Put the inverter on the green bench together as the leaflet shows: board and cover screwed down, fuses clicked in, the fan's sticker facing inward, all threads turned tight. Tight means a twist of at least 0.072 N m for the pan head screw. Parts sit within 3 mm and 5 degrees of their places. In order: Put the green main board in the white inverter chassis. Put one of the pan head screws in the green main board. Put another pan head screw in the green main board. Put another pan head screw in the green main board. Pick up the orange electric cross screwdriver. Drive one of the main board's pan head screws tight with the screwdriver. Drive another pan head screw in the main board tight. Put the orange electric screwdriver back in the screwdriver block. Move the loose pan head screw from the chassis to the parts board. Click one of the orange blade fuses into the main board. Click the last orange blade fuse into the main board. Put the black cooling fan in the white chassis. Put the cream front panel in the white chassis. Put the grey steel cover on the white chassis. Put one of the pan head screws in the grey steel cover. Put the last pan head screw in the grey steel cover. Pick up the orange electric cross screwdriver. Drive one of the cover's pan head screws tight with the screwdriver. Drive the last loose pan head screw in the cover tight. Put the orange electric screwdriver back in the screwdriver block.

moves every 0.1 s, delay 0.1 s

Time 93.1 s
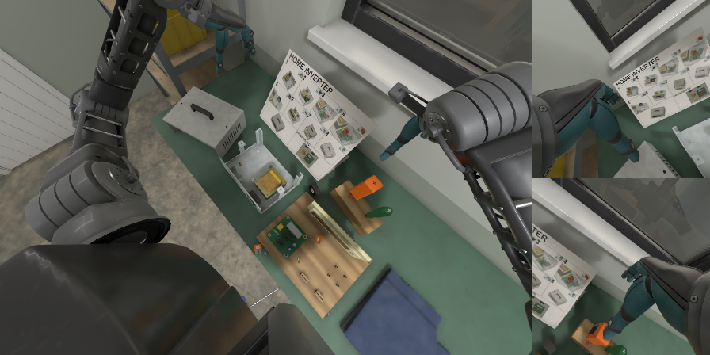C570 R574588306500600500575500566096t515488623i521606624m504606625r487607622e588563206 L474587370501600500425501433096t515512623i521394624m504394625r487393622e390593326 E549570

hold
R500498500 L500498500
R500492500e500492500 L500492500e500492500
R500483500e500483500 L500484500e500484500
R500476500e500478500 L500476501e500477501
R500475500e500477501 L500474500e500475502
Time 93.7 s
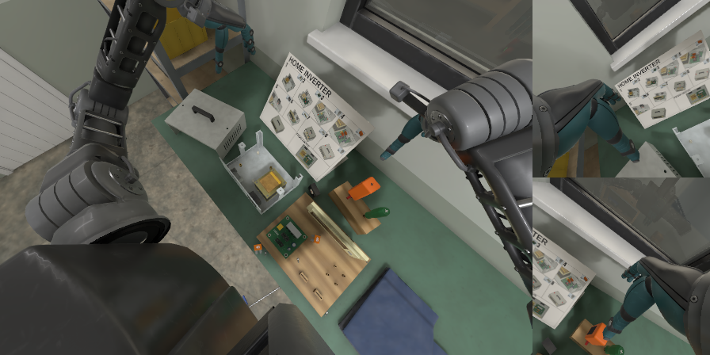C570 R577587307500600500575500566096t515488623i521606624m504606625r487607622e591564208 L477586371501600500425501433096t515512623i521394624m504394625r487393622e393594327 E549570

R500477500e500478501 L500477500e500477501
R500479500e500479500 L500479500e500479500
R500480500e500480500 L500481500e500480499
R500478500e500478500 L500478500e500478500
R500479500e500479500 L500479500e500479500
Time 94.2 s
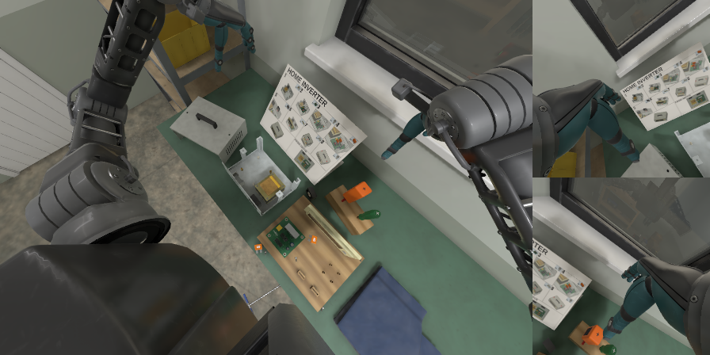C570 R578585306500600500576500565096t515488623i521606624m504606625r487607622e592562207 L479584372501600500425500434096t515512623i521394624m504394625r487393622e394592329 E549570

R500481500e500480500 L500480500e500481500
R500486500e500483499 L500486500e500485498
R500493500e500490499 L500493500e501492498
Le499498498
hold
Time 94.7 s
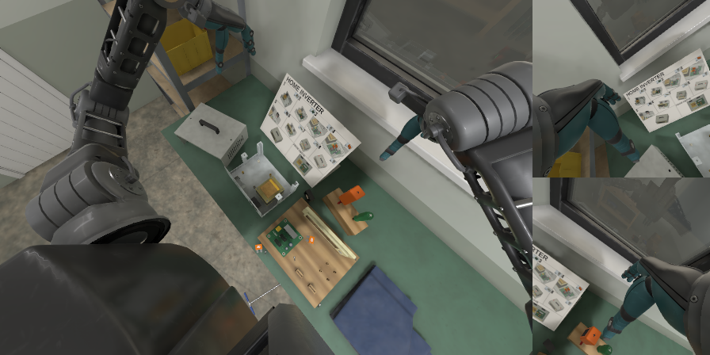C570 R579589304500600500575500566096t515488623i521606624m504606625r487607622e594564205 L479588368501600500426501433096t515512623i521394624m504394625r487393622e395594324 E549570

hold
hold
hold
R498501501501500502500
R495503502502500505500
R491505503504501508500e502504496
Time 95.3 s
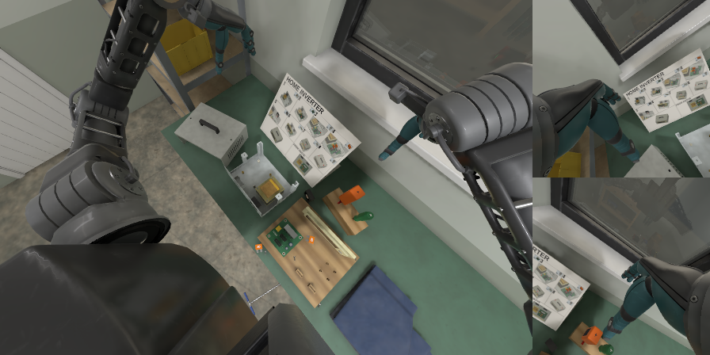C570 R578589305498600501575501566096t515488623i521606624m504606625r487607622e594564205 L479588368501600500426501433096t515512623i521394624m504394625r487393622e394594324 E549570

R486505504506501512500e503503495
R481506504507501517500e504505492
R477507505508502521500e504508491
R473504505509504525500e504510490
R470500504510505530500e505511487
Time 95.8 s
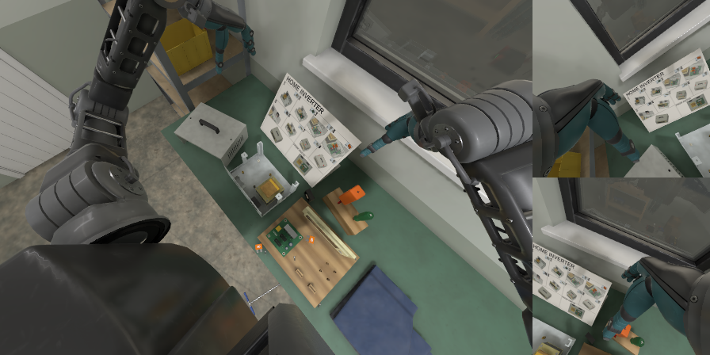C570 R567595305470594514575515564096t515488623i521606624m504606625r487607622e593569199 L479590367501600500425501434096t515512623i521394624m504394625r487393622e394597324 E549570

R467496503510507535500e505512486
R467491502509509539500e505513484
R467483502508510543500e505514482
R471476500507512547500e505514480
R476469498504514551500e504516480
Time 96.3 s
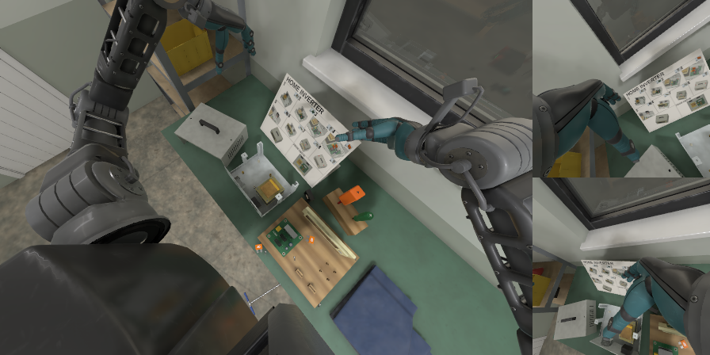C570 R548586309421550534560554560096t515488623i521606624m504606625r487607622e598573195 L479588369501600500426501433096t515512623i521394624m504394625r487393622e395594324 E549570

R485462497502515555500e503517479
R495459496500516558500e503516476
R508458495498517561500e502515476
R521459494495516564500e501516475
R534463493493516566500e500515474
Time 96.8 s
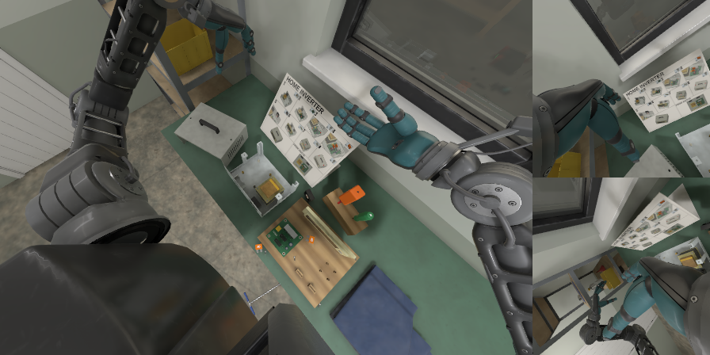C570 R546561308429463560496587549096t515488623i521606624m504606625r487607622e600581183 L479588368501600500426501433096t515512623i521394624m504394625r487393622e395594324 E549570

R545471491492516568500e499515473
R554482489491515569500e498514473
R560496487491515569500
R564509485491515569500
R563522482492515568500
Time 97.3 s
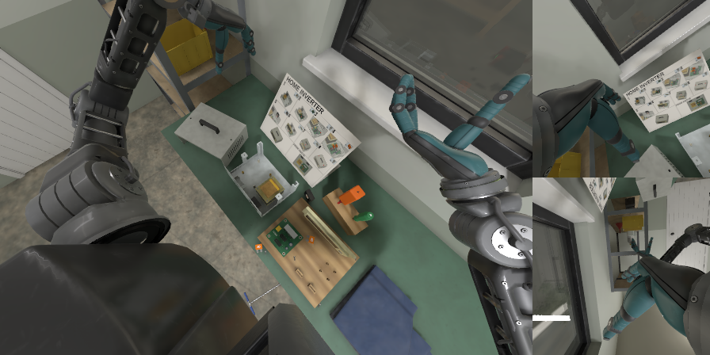C570 R576551304522442578422537550096t515488623i521606624m504606625r487607622e600587169 L479588369501600500426501433096t515512623i521394624m504394625r487393622e395594324 E549570

R558534478492516566500
R552544474493517564500
R544553471493519562500e494506475
R535558467493520559500e495501475
R525559464494521555500e495500477
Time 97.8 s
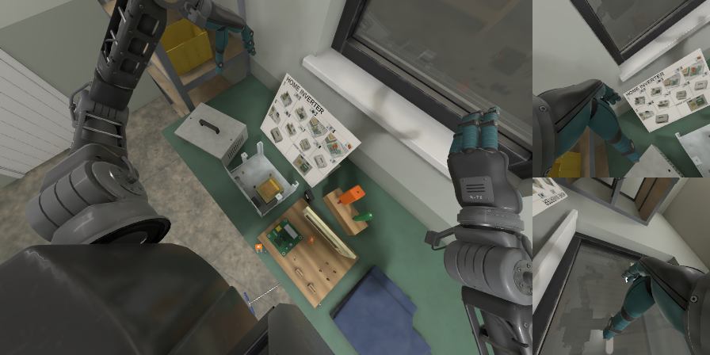C570 R606576290574520564448457574096t515488623i521606624m504606625r487607622e597592155 L479588368501600500426501433096t515512623i521394624m504394625r487393622e395594324 E549570

R516559461494522550500e494501479
R507557460493523546500e494500481
R500553459492523542500e495498482
R495548459492522537500
R491543460491521532500
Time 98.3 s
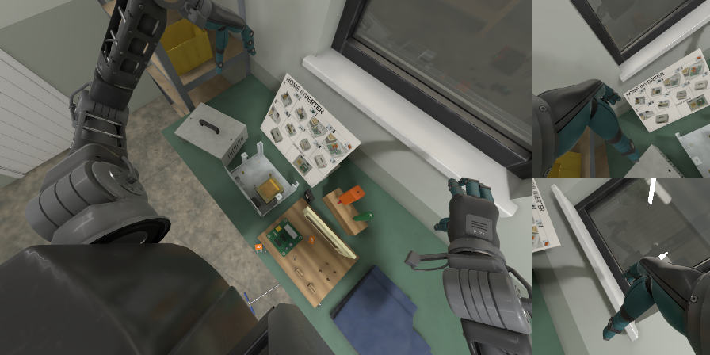C570 R611608268547583531525454585096t515488623i521606624m504606625r487607622e594591143 L479588368501600500426501433096t515512623i521394624m504394625r487393622e395594324 E549570

R488536463491520527500
R488530466492518523500
R488524469492516519500
R488519473493513516500
R490514479494511512500
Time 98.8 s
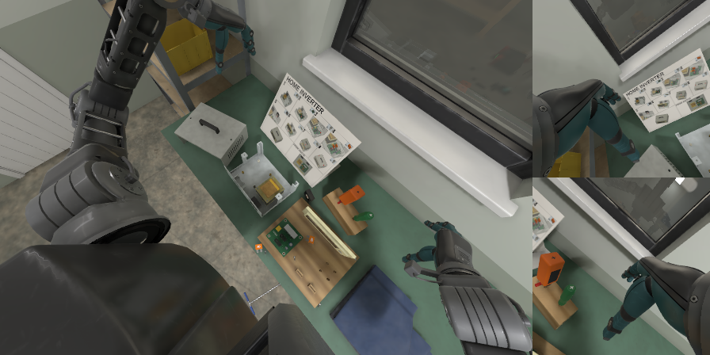C570 R603626248512599507566487574096t515488623i521606624m504606625r487607622e592590136 L479588368501600500426501433096t515512623i521394624m504394625r487393622e395594324 E549570

R492510484495508509500
R494506490496505506500
R497503495
hold
hold
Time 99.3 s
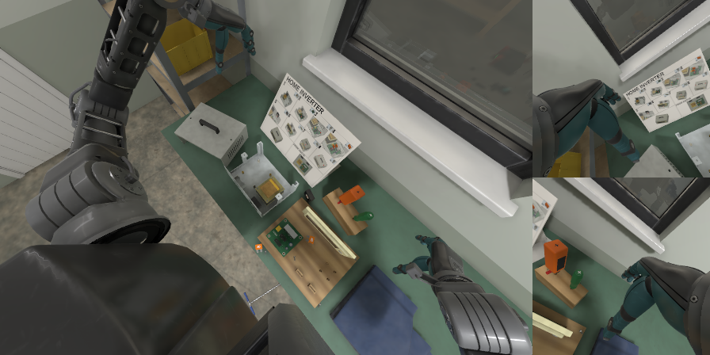C570 R600630242500600500574500567096t515488623i521606624m504606625r487607622e591590134 L479587368501600500426501433096t515512623i521394624m504394625r487393622e395594324 E549570

hold
B492500500
B479500500
B468500500
B469500500
B482500500
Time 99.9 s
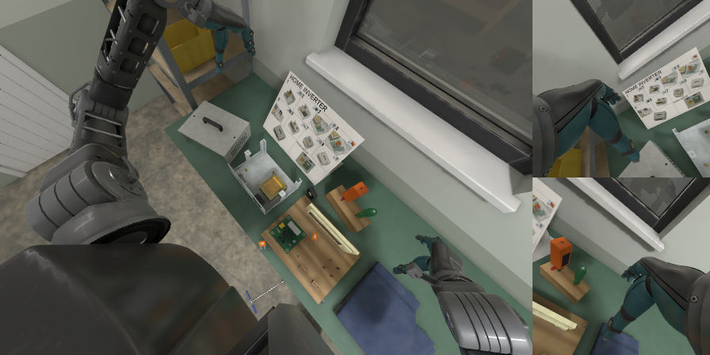C570 R600631240500600500575500566096t515488623i521606624m504606625r487607622e589591132 L481589369500600500425500434096t515512623i521394624m504394625r487393622e396595325 E549570

hold
hold
hold
R499501499
hold
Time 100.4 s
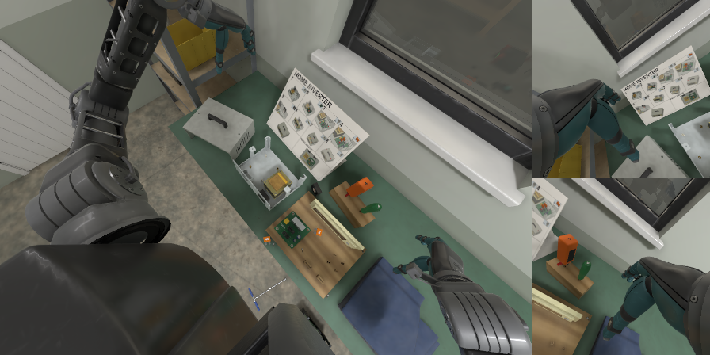C570 R598631240500600500575500566096t515488623i521606624m504606625r487607622e588591132 L478589368501600500425501434096t515512623i521394624m504394625r487393622e393596323 E549570

hold
E495498
E474492
E442483
E410473
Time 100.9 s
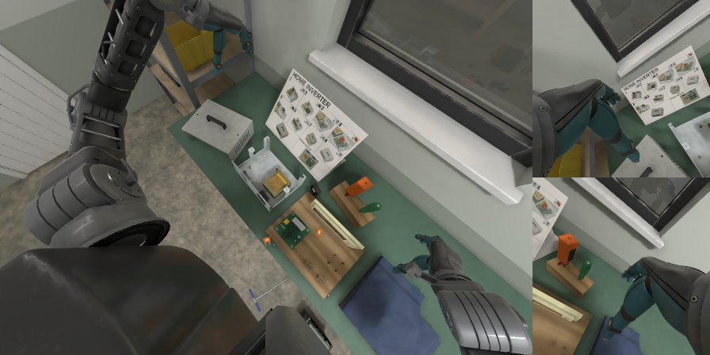C570 R598631241500600500574500567096t515488623i521606624m504606625r487607622e589591133 L476589367501600500426501433096t515512623i521394624m504394625r487393622e392596322 E547570

E390467
E388466
E405472
E438482
hold
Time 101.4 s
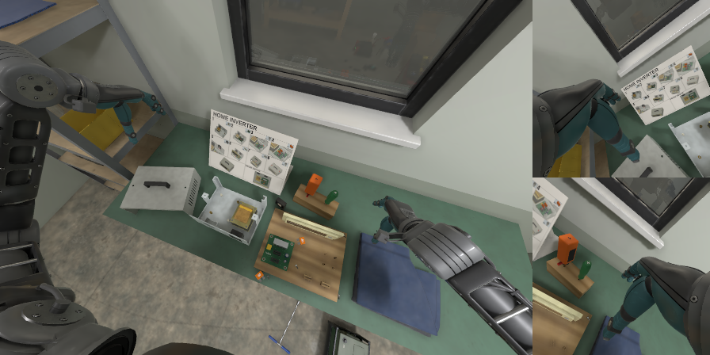C561 R583631286500600500536500593096t515488623i521606624m504606625r487607622e624590186 L418588344500600500465501406096t515512623i521394624m504394625r487393622e363595266 E518561

hold
hold
hold
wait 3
Ri499500500m500495500r500499500
Ri497500500m500471496r500482501
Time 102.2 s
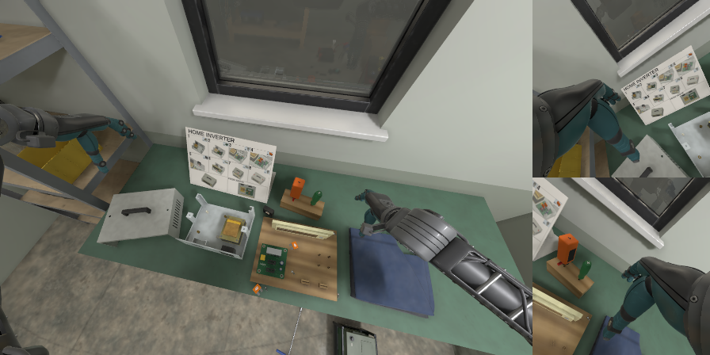C558 R575635296500600500518500598096t515488623i521606624m504606625r487607622e634595205 L402593323500600500482501402096t515512623i521394624m504394625r487393622e362600236 E511559

Ri496500500m501447477r501452490
Ri495500500m502448460r502438461
Rm502469456r502457450
Rr502483462
Rm500499489r501498481
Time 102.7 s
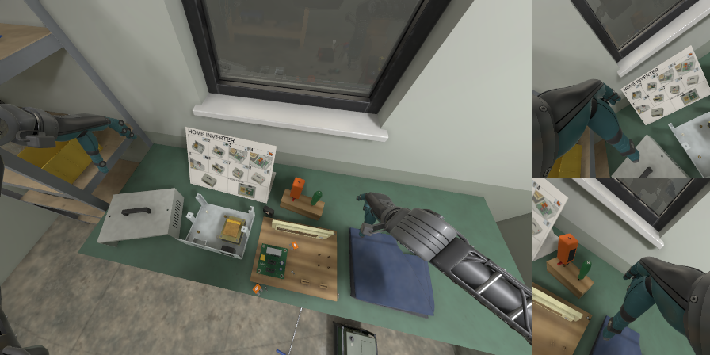C558 R575635296500600500518500598073t515488623i516605624m506546587r489542586e634595205 L402593323500600500482501402096t515512623i521394624m504394625r487393622e362600236 E511559

Rm500500496r500500492
Rr500500495
hold
hold
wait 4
R498501500t500501501i500498501
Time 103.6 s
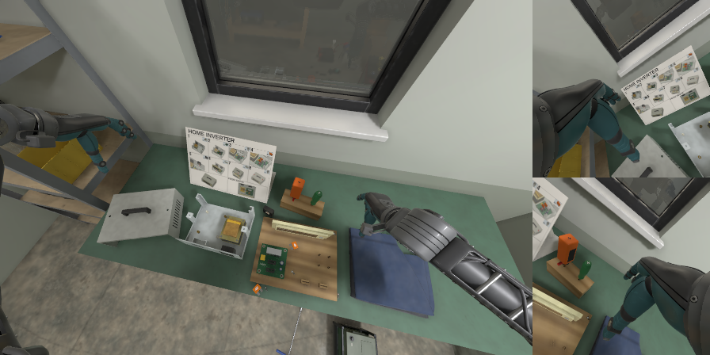C558 R575635296500600500518500598072t515488623i515605624m506544574r490540566e634595205 L402593323500600500482501402096t515512623i521394624m504394625r487393622e362600236 E511559

R490506497t500512502i500482502
R480512494t500512501i500483501
R469520490t500513501i500488500
R462525488500499500500i500490500
R458527487i500487500
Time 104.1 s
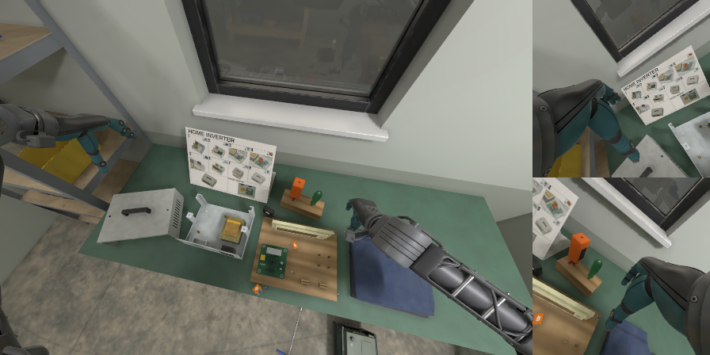C558 R565642293500600500518500598049t515502627i515588625m506544574r490540566e631600208 L402593323500600500482501402096t515512623i521394624m504394625r487393622e362600236 E511559

R458527488t500503498
R458527487t500507499i500495500
R458527487t500510500i500498500
R458527487500499500500t500511500e475526515
R458527488t500504500i501494499
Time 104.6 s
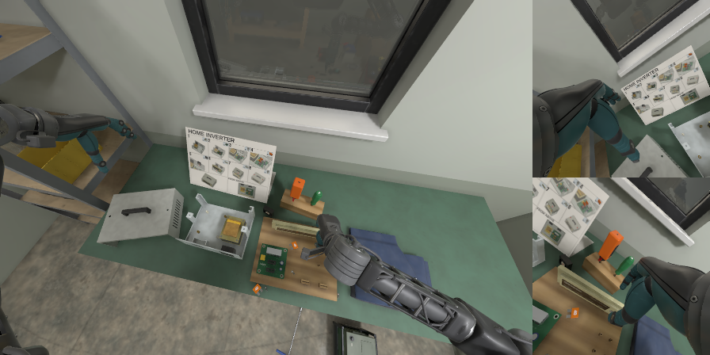C558 R543656286500600500517500598033t515512625i515576625m506544574r490540566e620616216 L402593323500600500482500402096t515512623i521394624m504394625r487393622e362600236 E511559

R458526488t501515498i502482496m500500498r500501498
R457527487t500503500i500497500m500500501r500501500
R458527487i499507501m500500501r500500501
R460526487500499501500e470520507
R466522489
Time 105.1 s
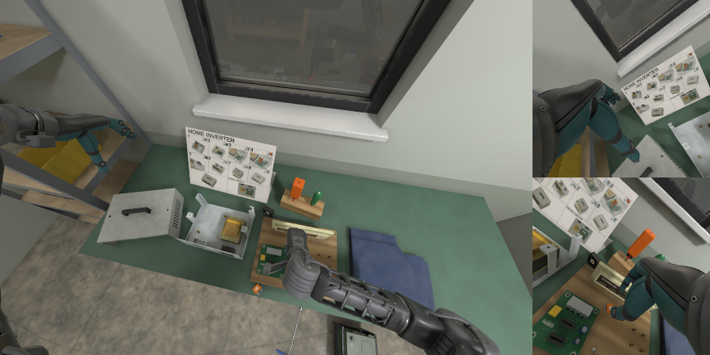C558 R521671279500600500517500599024t515520624i516572625m506544574r490541566e604630222 L402593323500600500482500402096t515512623i521394624m504394625r487393622e362600236 E511559

R475516493
R487508496
R496503498
hold
R500500500
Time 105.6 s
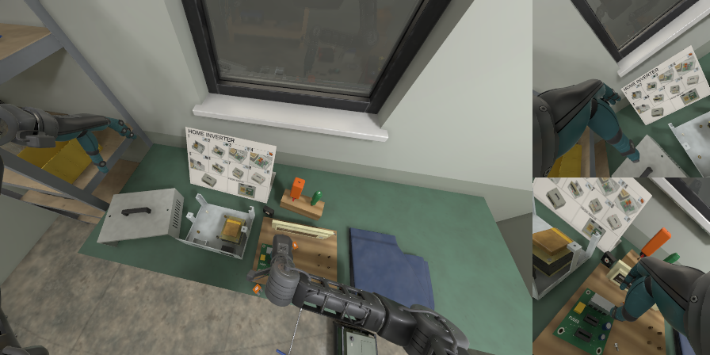C558 R512677276500600500516500599026t515519625i515575625m506544574r490540566e595635223 L402593323500600500482501402096t515512623i521394624m504394625r487393622e362600236 E511559

hold
hold
hold
R497518503500501500500
R493535506500502500500
R493536504e490506498
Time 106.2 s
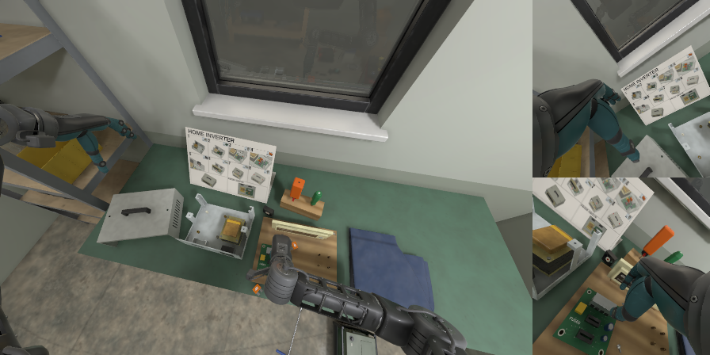C558 R511682277500600499517501599026t515519625i515575625m506544574r490540566e594636223 L402593323500600501482501402096t515512623i521394624m504394625r487393622e362600236 E511559

R497527501e495503499
R501523501e497503498
R500522500e497503497
R499513500
R500504500
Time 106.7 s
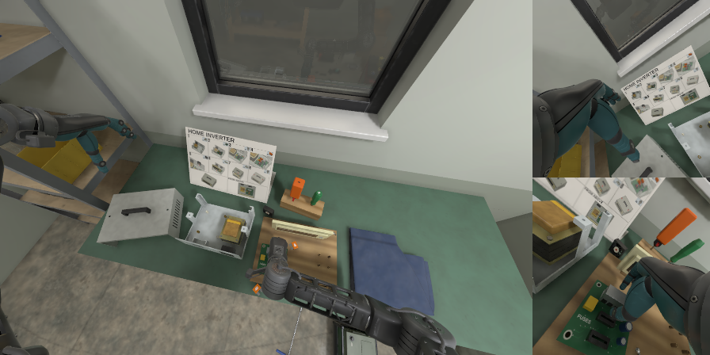C559 R509696278500600499518501598026t515519625i515575625m506544574r490540566e591638221 L402593323500600500482501402096t515512623i521394624m504394625r487393622e362599236 E511559

hold
R500500500
Rt500506500i500496500
hold
Rt500506500i500496500
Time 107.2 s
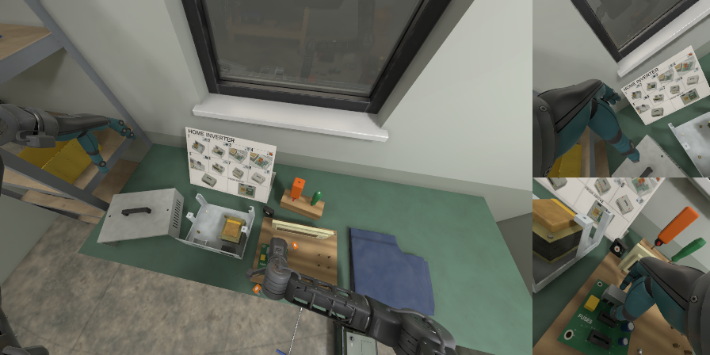C558 R509696278500600500518500598022t515521625i515573625m506544574r490540566e591638221 L402593323500600500482501402096t515512623i521394624m504394625r487393622e362600236 E511559

Rt500505500i500496500
Rt500504500i500496500
Rt500504500i500496500
Rt500504500i500496500
Rt499504500i499496500
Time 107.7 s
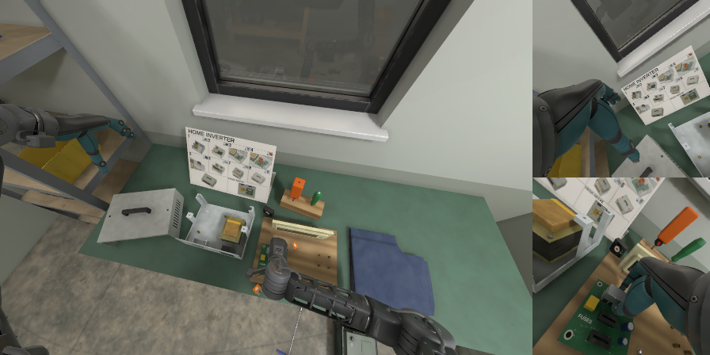C558 R509696278500600500518500598013t516528625i516568625m506544574r490540566e591639221 L402593323500600500482501402096t515512623i521394624m504394625r487393622e362600236 E511559

Rt500499500i500496500
Rt500498500i500495500
Rt500508498i501494498
Rt502524492i503479492m500500497r500500497
Rt504538483i506468483
Rt505540480i508463480m500500497r500500497
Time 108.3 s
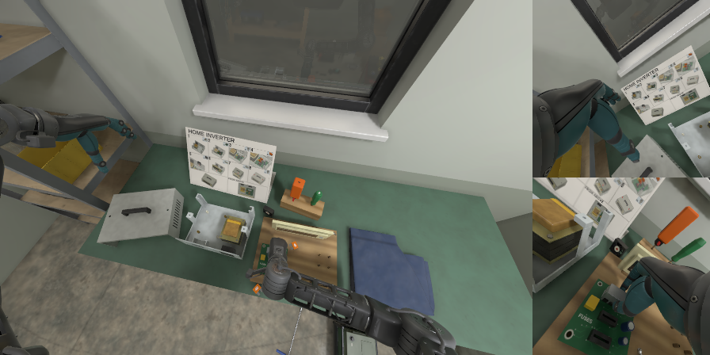C558 R510696278500600500518500598007t515531624i515563625m506544573r490540565e591638221 L402593323500600500482501402096t515512623i521394624m504394625r487393622e362600236 E511559

Rm500500497r500500497
Rm500500497r500500497
Rm500500497r500500497
Rm500500497r500500497
hold
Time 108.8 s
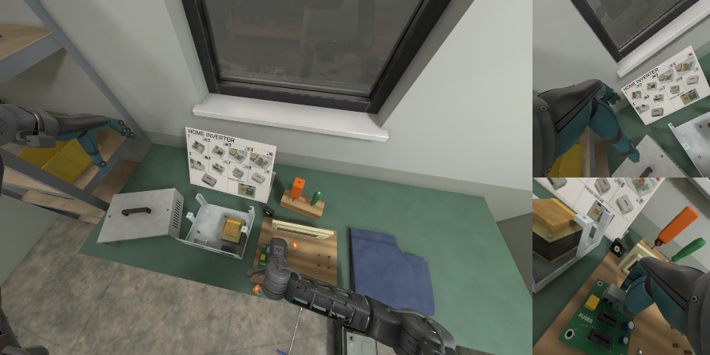C558 R510696278500600500518500598006t515532624i515562625m506544568r490540560e591638221 L402593323500600500482501402096t515512623i521394624m504394625r487393622e362600236 E511559

R500499500m500500497r500501497
R500493500
R500486500m500500497
R500480501r500501499
R500477501
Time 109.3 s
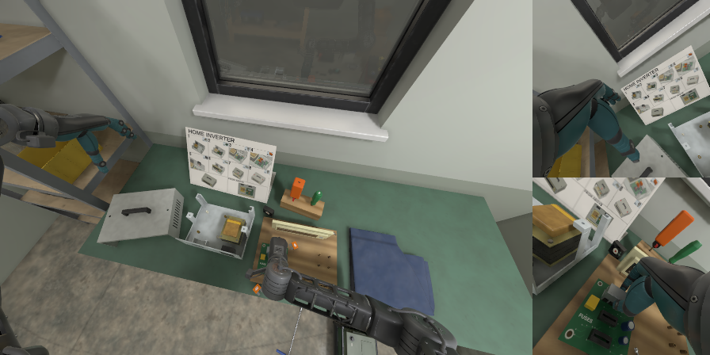C558 R509692278500600500518500598006t515532624i515562625m507544564r490541557e591638221 L402593323500600500482501402096t515512623i521394624m504394625r487393622e362600236 E511559

R500485500
hold
R500499499
R500499500
hold
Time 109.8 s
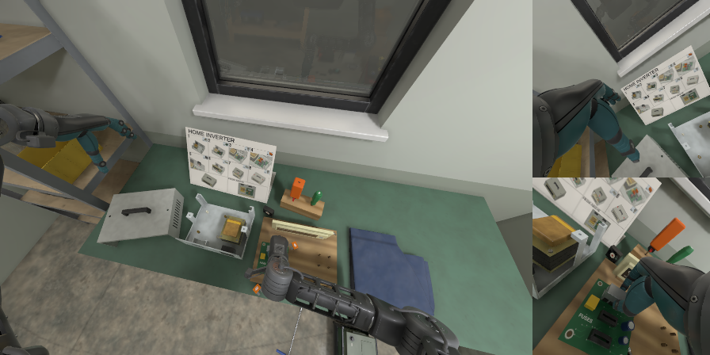C558 R509687278500600500518500598006t515532624i515562625m507544563r490542556e592638222 L402593323500600500482501402096t515512623i521394624m504394625r487393622e362600236 E511559

hold
hold
R500500501
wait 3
R500480500
R500460500e502494511
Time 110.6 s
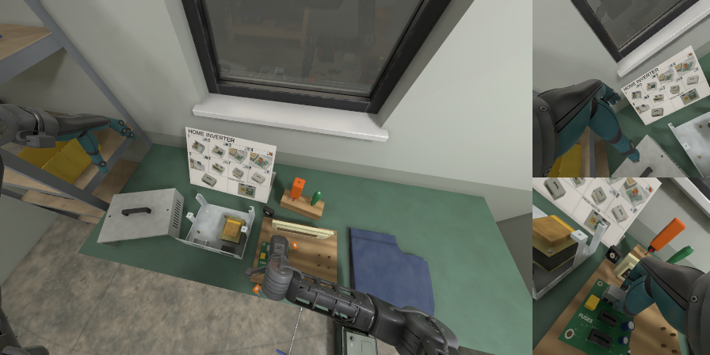C558 R510687278500600500518500598006t515532624i515562625m507544563r490542556e592638222 L402593323500600500482501402096t515512623i521394624m504394625r487393622e362600236 E511559

R500452501e501492514
R501453501e498493514
R500453500e496494514
R500456500e494494515
R500472500
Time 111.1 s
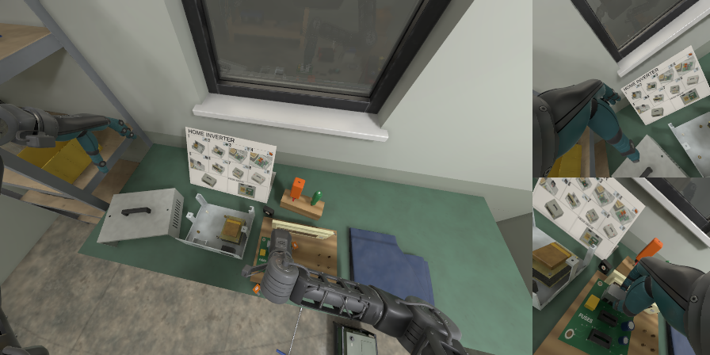C558 R510664278499600500518500598006t515532624i515562625m507544563r490542556e592634228 L402593323500600500482501402096t515512623i521394624m504394625r487393622e362600236 E511559

hold
hold
hold
hold
B500500506
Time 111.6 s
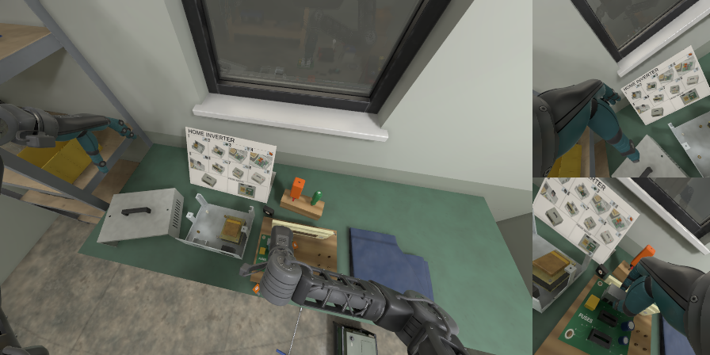C559 R510657278500600500518500598006t515532624i515562625m507544563r490542556e591633230 L402593323500600500482501402096t515512623i521394624m504394625r487393622e362600236 E511559

B500500516
B500500528
B500500539
B500500550
B500500559
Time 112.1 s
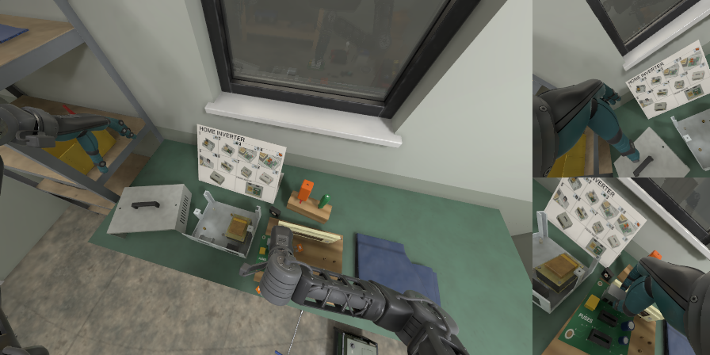C560 R505657277500600500516500599006t515532624i515562625m507544563r490542556e587633231 L397592321500600501483501401096t515512623i521394624m504394625r487393622e359599234 E511559

B500500566
B500500571
B500500576
B500500579
B500500580
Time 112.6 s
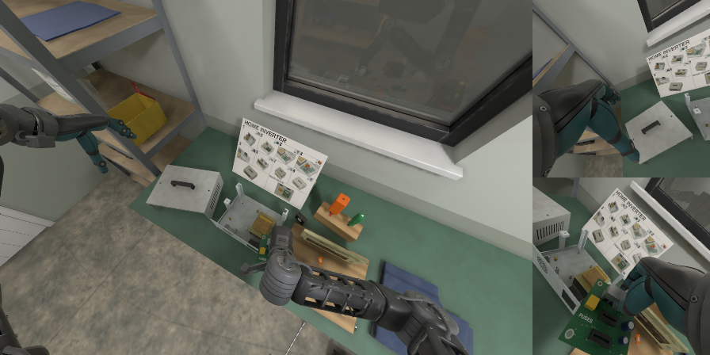C559 R504653282500600500516500599006t515532624i515562625m507544563r490542556e586629236 L396589325501600501484501401096t515512623i521394624m504394625r487393622e358596238 E511559

B500500578
R500499500 B500500575
B500500571
B500500565
B500500557
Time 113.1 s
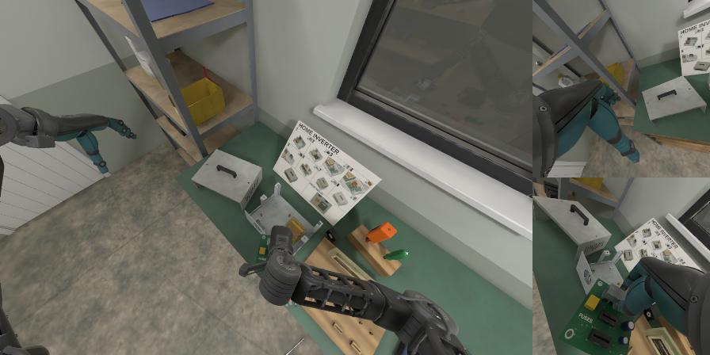C559 R507655279500600500516500599006t515532624i515562625m507544563r490542556e589631233 L398590322501600501484501401096t515512623i521394624m504394625r487393622e360597234 E511559

B500500548
B500500538
B500500526
B500500514
hold
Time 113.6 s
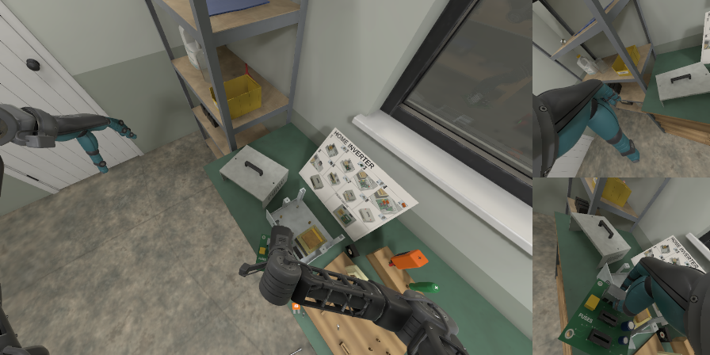C559 R507654279500600500518500598006t515532624i515562625m507544563r490542556e588631231 L400590325501600501481501402096t515512623i521394624m504394625r487393622e360597239 E511559

hold
hold
hold
hold
R501500502500496500500
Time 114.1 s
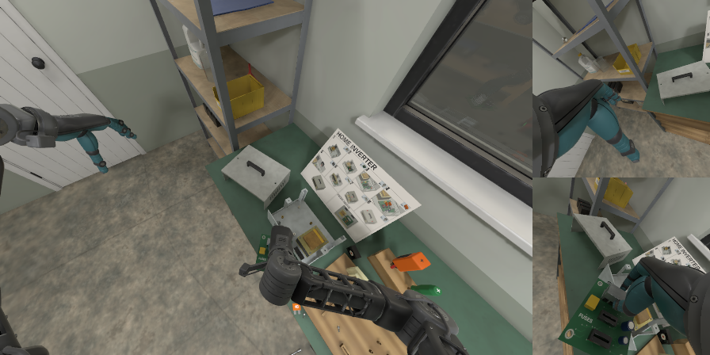C559 R507654279500600500519500598006t515532624i515562625m507544563r490542556e588631230 L401590326500600500480501402096t515512623i521394624m504394625r487393622e360597240 E511559

R503501504500491500500
R505501506500487500500
R506501507500484500500
R506501508500482500500
R506502508500481501500
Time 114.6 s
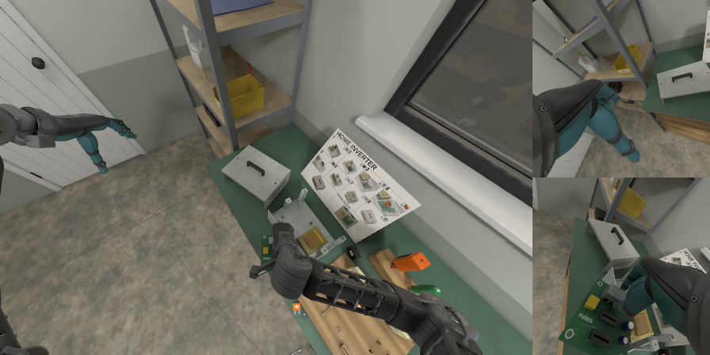C559 R509655282500600500498500600006t515532624i515562625m507544563r490542556e594627229 L401590326500600500480501402096t515512623i521394624m504394625r487393622e360597240 E511559

R506502508500482501500
R506502508500482500500
R506502509500482500500e518483500
R506502509500482500500
R506502508500482500500
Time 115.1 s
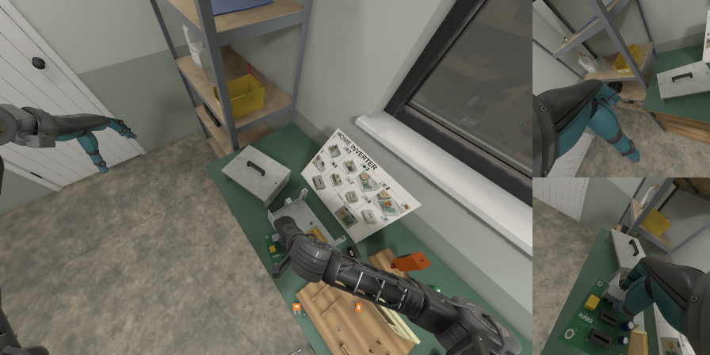C559 R513656286500600500465500594006t515532624i515562625m507544563r490542556e605620228 L401590326500600500480501402096t515512623i521394624m504394625r487393622e360597240 E511559

R505503507499482500500
R506502508499482501500
R506502509500482501500
R507502509500482500500
R505502508500481500500
